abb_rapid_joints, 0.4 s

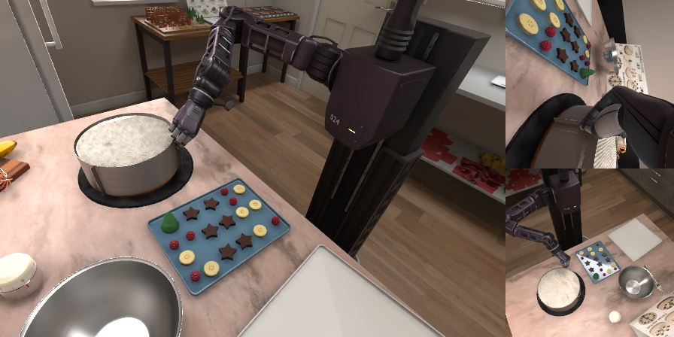R joints 109 61 -116 121 54 -43 10, 521 -186 94, 45 -28 -85, 54 84 0, 0, tips 15 35 104, 14 43 105, 5 38 53, -9 36 47, -18 35 42. Torso joints 614. Base. Camera 705 366 527, -47 -59 -66, -83 54 11
MoveAbsJ [108.8,61.5,-115.9,121.0,54.2,-42.7,9.9], vmax, fine, tool0;
g_MoveTo 0.0;
Set_thumb [15.3,35.4,104.1];
Set_index [14.2,43.2,104.9];
Set_middle [5.3,37.7,52.6];
Set_ring [-8.5,36.0,46.7];
Set_little [-18.4,35.2,42.5];
Set_torso [613.6];
Set_base [0.0,0.0,0.0];

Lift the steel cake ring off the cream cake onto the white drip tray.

MoveAbsJ [109.0,61.6,-115.3,122.8,53.4,-44.2,11.4], vmax, fine, tool0;
g_MoveTo 0.2;
Set_thumb [18.2,69.9,81.4];
Set_index [22.0,10.2,80.9];
Set_middle [5.3,37.7,52.4];
Set_ring [-8.9,35.4,47.2];
Set_little [-18.0,34.8,42.9];
Set_base [-0.2,0.0,0.0];
